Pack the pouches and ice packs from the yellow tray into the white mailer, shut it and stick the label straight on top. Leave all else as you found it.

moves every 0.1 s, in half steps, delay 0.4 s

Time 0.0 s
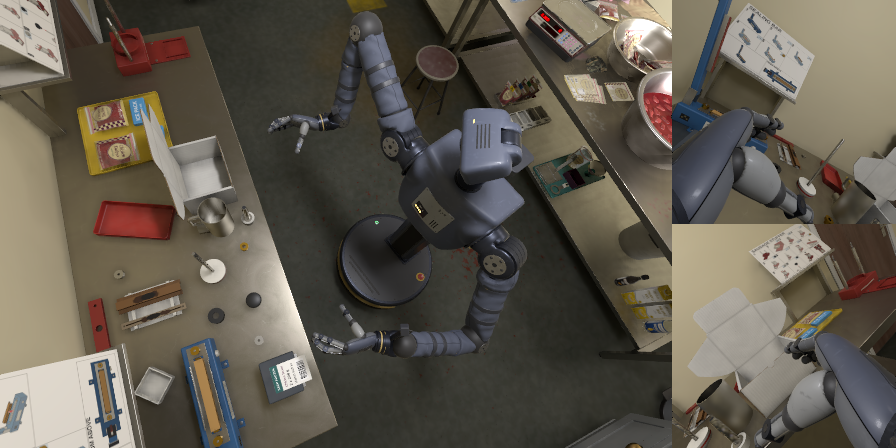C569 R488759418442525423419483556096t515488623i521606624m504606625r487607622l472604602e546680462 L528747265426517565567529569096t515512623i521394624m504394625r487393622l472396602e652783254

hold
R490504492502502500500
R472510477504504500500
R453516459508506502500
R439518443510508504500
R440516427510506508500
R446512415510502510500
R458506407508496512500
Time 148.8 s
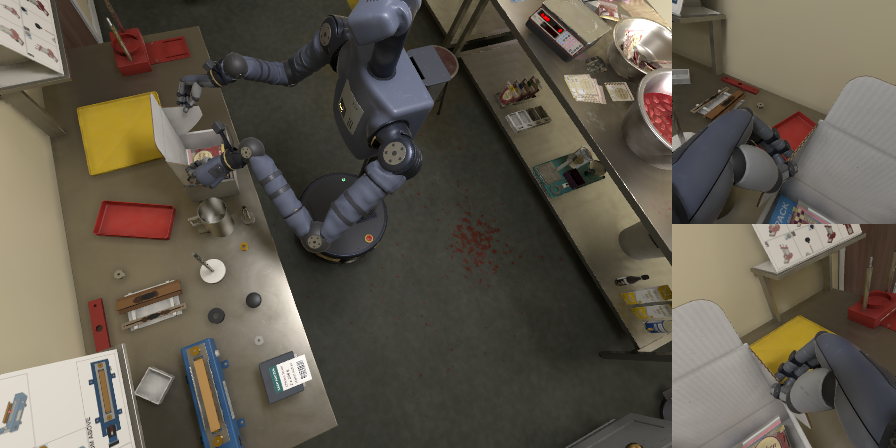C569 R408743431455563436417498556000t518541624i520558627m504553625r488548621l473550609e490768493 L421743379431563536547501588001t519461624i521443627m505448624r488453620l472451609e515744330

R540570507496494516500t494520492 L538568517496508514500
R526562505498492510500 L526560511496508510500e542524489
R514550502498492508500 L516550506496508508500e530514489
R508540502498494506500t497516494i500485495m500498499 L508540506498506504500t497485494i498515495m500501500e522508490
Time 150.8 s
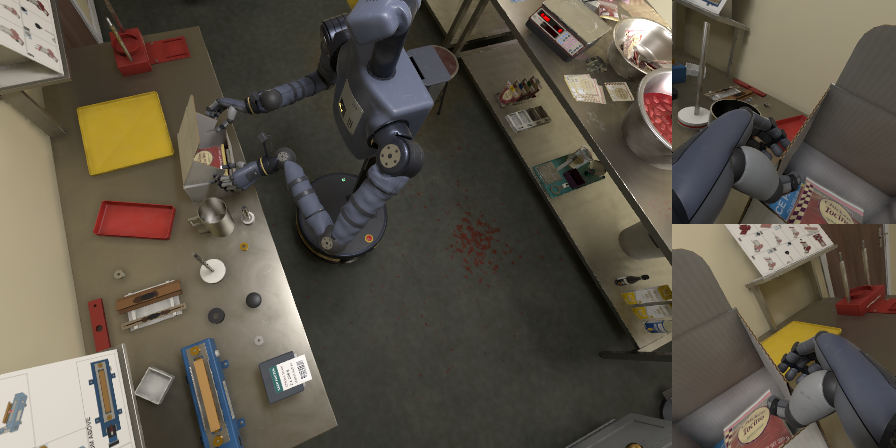C569 R426763432441546434421483559029t515525624i521569625m504568625r487569621l473570609e525775505 L438763386417547531542517589029t515475625i521431626m504432625r487431621l472429609e532758328

R531486531e521486538 L538484495
R519486550502498502500e519474556 L546474487496506502500
R495490558504496504500i500501500e503464566 L538466485492512506500
R469500535510486508500i500501500e479464560 L516466490486518510500
R454512507518478514500e459468545 L496470504482524510500
R450514491520476516500e449472535 L486472512482526512500
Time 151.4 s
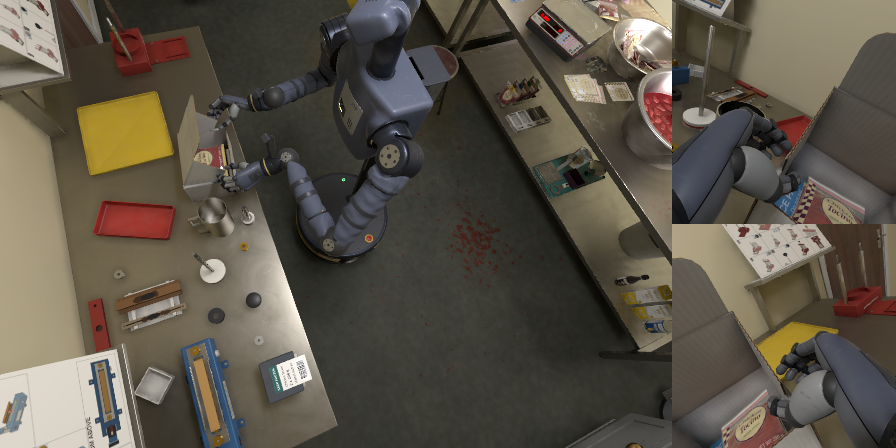C569 R430762437441546434421483559028t515525624i521568625m504568625r487569621l473570609e528772512 L443761385417547531543517589028t515475625i521432625m505432625r487431621l472429609e535758325

R454512487518474518500 L488470514482526512500
R458510487518474518500 L492464514480526512500
R460510487518474518500 L492456516480526512500
R460510485518474518500 L492446518480526510500e483452472
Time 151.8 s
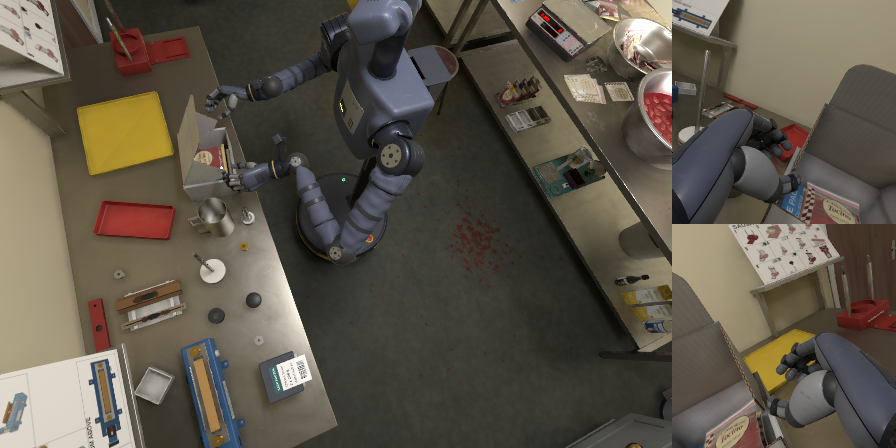C569 R423762443445548432417471547028t515525624i521568625m504568625r487569621l473570609e521764523 L446754384419545538554530579028t515475625i521432625m504432625r487431621l472429609e537752317

R460510485518472518500 L496436520480526508500e477442470
R460510487518472518500 L500422520480526504500e475432469
R462510489518474516500 L502412524478526500500e469422471
R464510489518474516500 L497406528476524498500e458408477
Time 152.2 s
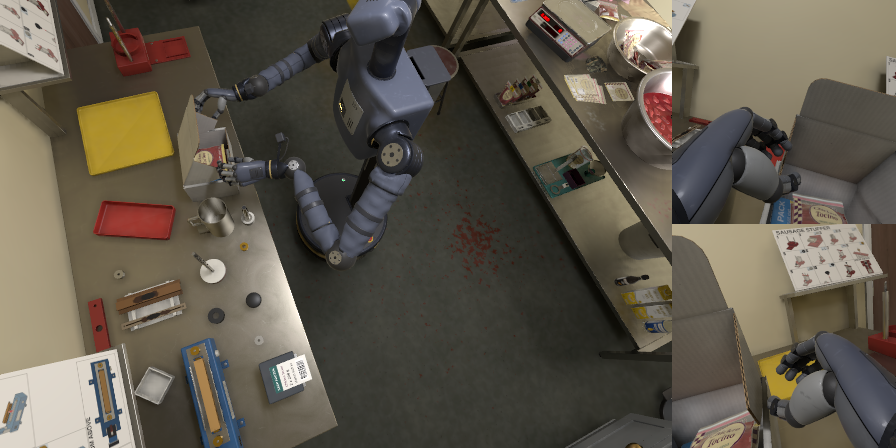C569 R414765440452551428414455526028t515525624i521568625m504568625r487569621l473570609e511759527 L444746388423544546564545562028t515475625i521432625m504432625r487431621l472429609e535744311

R464510491518474516500 L487410532476522494500e450400489
R464510491518474516500 L471424535474516491500e440404509
R464510493520472514500 L457444537474510491500e435412525
R466510493520472514500 L453466535478504494500
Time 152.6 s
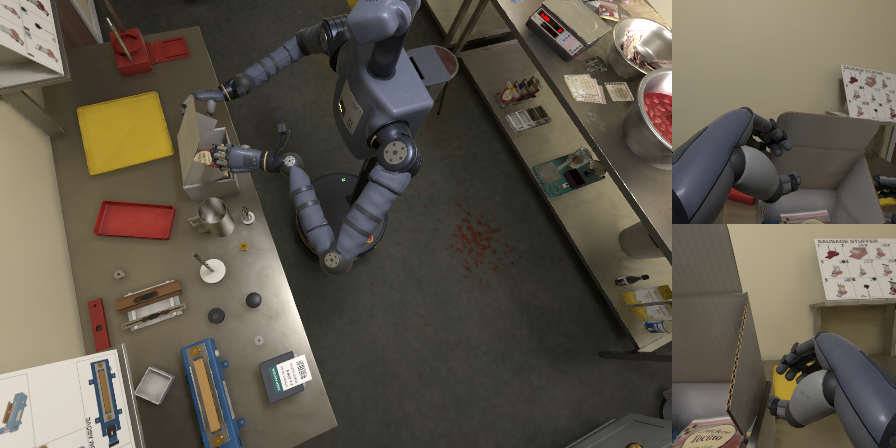C569 R406767437460555427418443502028t515525624i521568625m504568625r487569621l473570609e500753529 L444729393432551553573555541028t515475625i521432625m504432625r487431621l472429609e528727306

R466508495520472514500 L459482525484500496500
R468508495520472512500 L478492514490498496500
R470506495520472510500
R474508491522472510500
